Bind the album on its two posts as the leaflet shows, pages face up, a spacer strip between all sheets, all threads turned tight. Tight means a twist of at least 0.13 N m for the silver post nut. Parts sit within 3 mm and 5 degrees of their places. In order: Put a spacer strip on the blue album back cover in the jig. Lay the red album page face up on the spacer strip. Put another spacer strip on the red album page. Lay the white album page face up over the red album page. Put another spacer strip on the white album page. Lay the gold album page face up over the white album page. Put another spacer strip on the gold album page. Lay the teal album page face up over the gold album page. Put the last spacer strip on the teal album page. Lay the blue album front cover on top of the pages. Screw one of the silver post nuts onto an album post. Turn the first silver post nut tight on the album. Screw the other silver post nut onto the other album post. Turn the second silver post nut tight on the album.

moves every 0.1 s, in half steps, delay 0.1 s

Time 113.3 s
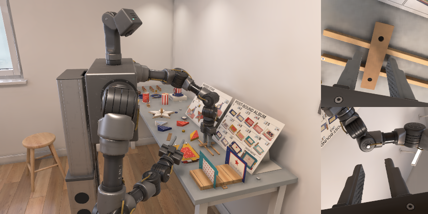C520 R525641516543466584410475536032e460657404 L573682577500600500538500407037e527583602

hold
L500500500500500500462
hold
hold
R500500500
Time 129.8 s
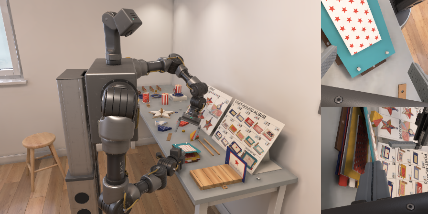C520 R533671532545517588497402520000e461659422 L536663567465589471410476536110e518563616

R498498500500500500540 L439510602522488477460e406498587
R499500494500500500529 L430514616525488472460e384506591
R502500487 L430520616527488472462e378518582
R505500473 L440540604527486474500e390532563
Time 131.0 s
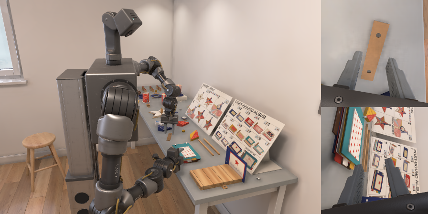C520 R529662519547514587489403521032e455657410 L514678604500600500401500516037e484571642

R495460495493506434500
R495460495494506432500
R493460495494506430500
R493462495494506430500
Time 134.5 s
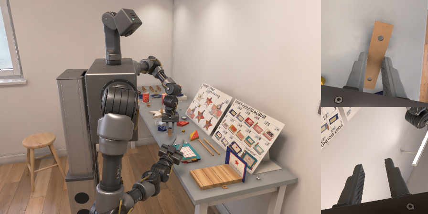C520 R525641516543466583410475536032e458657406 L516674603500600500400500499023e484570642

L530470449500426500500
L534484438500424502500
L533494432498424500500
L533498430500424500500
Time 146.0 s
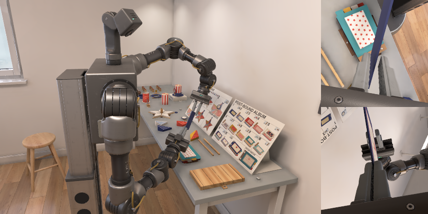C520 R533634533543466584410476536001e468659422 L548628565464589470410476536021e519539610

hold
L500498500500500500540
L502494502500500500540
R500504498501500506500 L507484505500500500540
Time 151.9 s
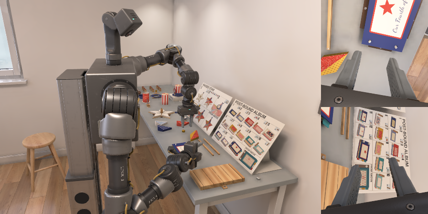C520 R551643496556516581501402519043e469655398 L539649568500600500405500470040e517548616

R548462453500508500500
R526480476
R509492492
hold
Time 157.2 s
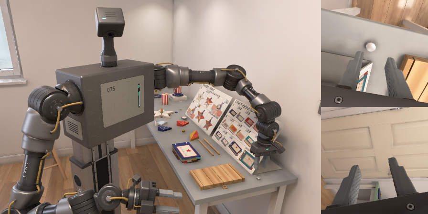C520 R518636397599516506515402511043e391652394 L622667493500600500405500470034e590566535

L506540509
L505554505
L503562504
L502558502
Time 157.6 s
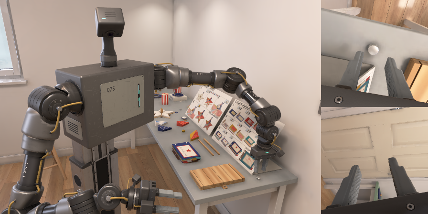C520 R518636397599516506515402511043e391652394 L623674494500600500405500470034e590570533

L500544500
L500526500
L500510500
hold
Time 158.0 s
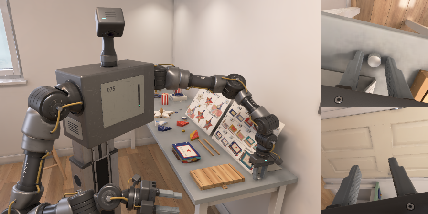C520 R518636397599516506515402511043e391652394 L623683494500600500405500470034e589576530

hold
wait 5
L500498498500500500466
hold
hold
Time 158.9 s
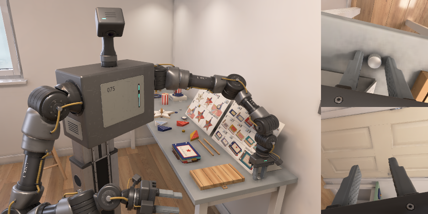C520 R518636397599516506515402511043e391652394 L623683494500600500405500470034e589576530

L500500500
hold
hold
L500488500
L500464500
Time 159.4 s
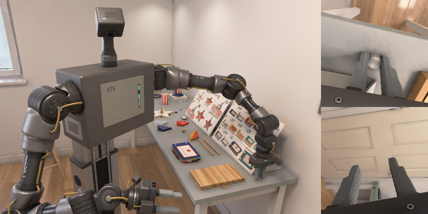C520 R518636397599516506515402511043e391652394 L623683494500600500405500470018e589576530

L496430499
L486398501
L463386499
L432396498e492432553
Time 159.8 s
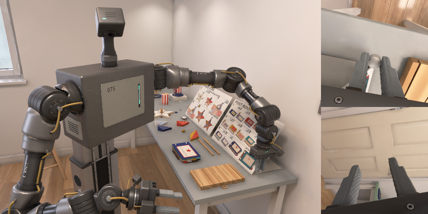C520 R518636397599516506515402511043e391652394 L622669494501600500405500470018e590569535

Re500500500 L416420497
L424446497
L449470498
L473490499
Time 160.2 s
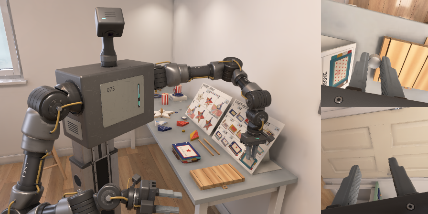C520 R518636397599516506515402511043e391652394 L607654494501600500405501470018e588557544

hold
hold
L500500500
B500500499
B497500495
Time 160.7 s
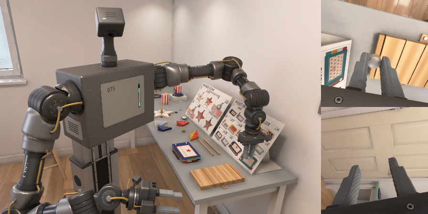C520 R518636397599516506515402511043e391652394 L606653494500600500405500470018e588557545

B491500486
B485500476
R494498501 B479501465
L496496499 B473501456
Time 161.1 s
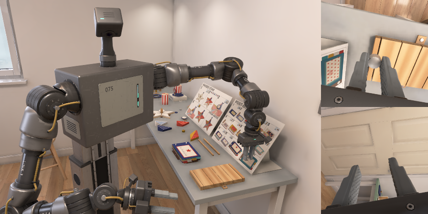C520 R513636396599516503516402510043e386652398 L604654490500600500404500474018e587557542

B467502448
B462502441
R496498501 L498498500 B458503433
L498498500 B454503428
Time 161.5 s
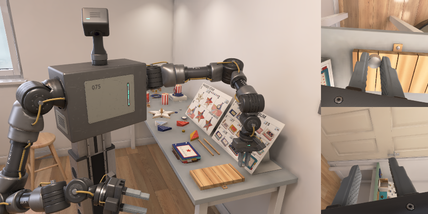C520 R489636396598516488517402508043e364652416 L592654474500600500401500488018e584557529

B452503424
B449504420
L500500500 B447504416
B447504416
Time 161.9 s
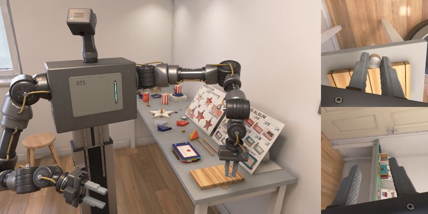C520 R453636401593516467518402504043e336651449 L572653455500600500400500510018e576557510

B447504417
B448504418
B451504422
B453504425
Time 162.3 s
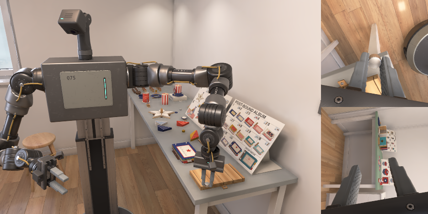C520 R417636417582516445519402500043e314651491 L545653441500600500406500534018e562557492

B456503431
B459503438
L502500502 B464502444
B469502452
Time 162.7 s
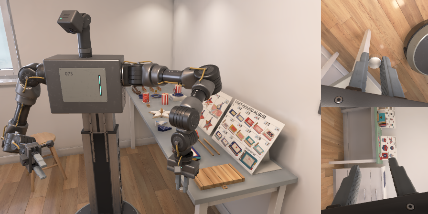C520 R389636437569516430518402496043e304651531 L520653433500600500415500552018e547557480

L502502500 B475502461
R504502497 B481501470
L502502500 B488501481
L504502499 B494501490
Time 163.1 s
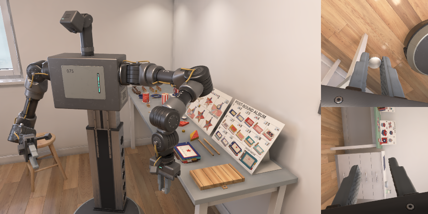C520 R376636451560516422518402494043e303652554 L505653432500600500422500562018e538557475

R504500497 L504502499
hold
hold
hold
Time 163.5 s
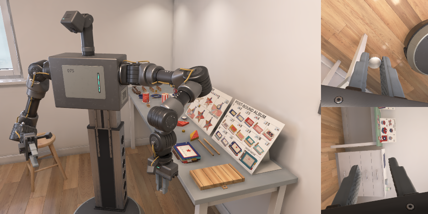C520 R375636453559516421518402493043e303652557 L504654432500600500423500564018e537557475

hold
hold
hold
B500500500
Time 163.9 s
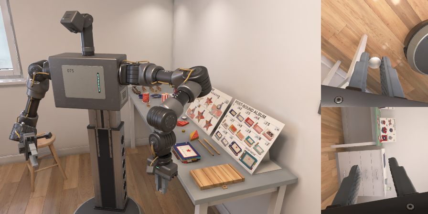C520 R375636453559516421517402493043e303652557 L503653432500600500423500564018e537557475

B500500502
B500500508
B500500516
B500500523
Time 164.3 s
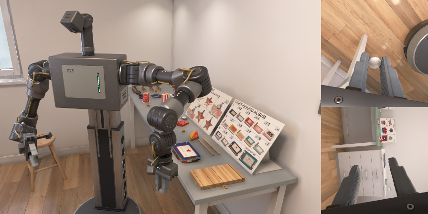C520 R375636452559516421517402493043e303652557 L504653433500600500423500563018e537557476

L502500502 B500500530
R502500500 L502500502 B500500537
R502500500 B500500544
B500500549
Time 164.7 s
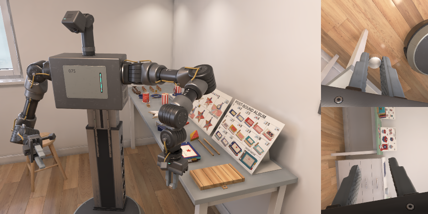C520 R385636450566516426518402495043e305652548 L515654441500600500418500557018e544557487

L502500502 B500500556
B500500561
R502498502 B499500566
B499500570
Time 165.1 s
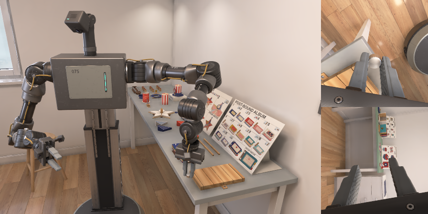C520 R404636448577516438519402498043e309652532 L534654460500600500410500543018e556557510

L498498502 B499500576
B500500579
B500500582
B500500584
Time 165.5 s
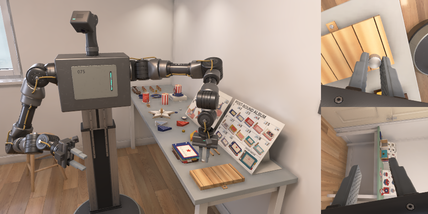C520 R430636450588516455519402502043e319652512 L554653489500600500403500522018e565557543

B499500585
L500498502 B499500587
B499500589
B500500590
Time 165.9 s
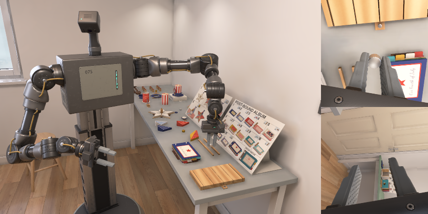C520 R458636459596516478518402506043e335652492 L568654527500600500400500498018e566557582

B500500588
B500500586
B499500584
B499500583
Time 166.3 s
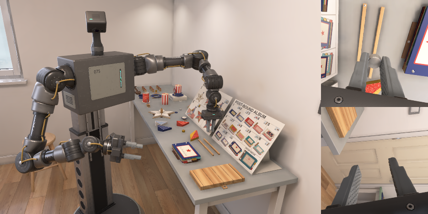C520 R484636475599516503516402511043e357652476 L574654569500600500404500473018e557557621

B500500578
B500500575
B500500571
L500500498 B499500567
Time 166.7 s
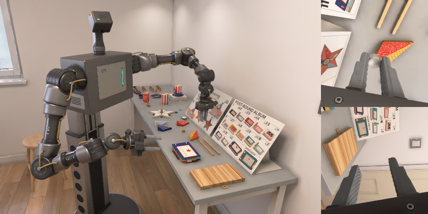C520 R503636495595516526513402514043e379652466 L569653607500600500413500451018e541557654

B499501561
B500501555
L500498498 B500501551
L502500498 B500501543
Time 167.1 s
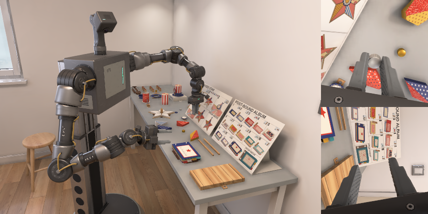C520 R514636513589516543510402516043e398652463 L558653636500600500423500436018e523557677

B499501536
R497500496 L500500498 B500501530
B500501522
L502498498 B500501515
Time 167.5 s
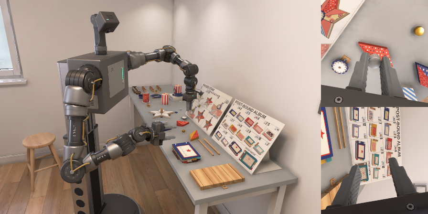C520 R520636525584516552508402517043e410652462 L550654652500600500430500428018e510557689

R502500498 L503500495 B499501507
hold
R500500498
L498498500
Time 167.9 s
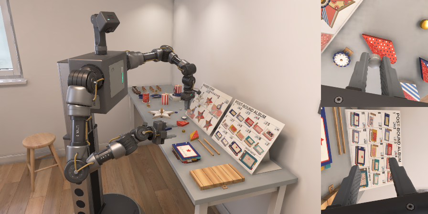C520 R521636528582516555508402517043e412652462 L548654655500600500433500426018e507557691

hold
hold
hold
L498502478500490500500 B500500500
